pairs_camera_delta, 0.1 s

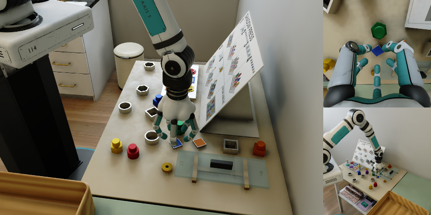R 44 80 844, 1 78 62, 43 56 -71, 52, tips 0 -34 147, 32 -11 147, 20 27 146, -20 27 147, -32 -10 147. Base. Camera 1418, -1 -78 -62

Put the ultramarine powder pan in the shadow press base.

position x=+1 y=+14 z=+11 rotation rx=+0.0 ry=+0.1 rz=-0.1 grip=+1 thumb thumb_x=+0 thumb_y=+0 thumb_z=+0 index index_x=+0 index_y=+0 index_z=+0 middle middle_x=+0 middle_y=+1 middle_z=+0 ring ring_x=+0 ring_y=+0 ring_z=+0 little little_x=+0 little_y=+0 little_z=+0 | base forward=+0 left=+0 turn_left=+0.0
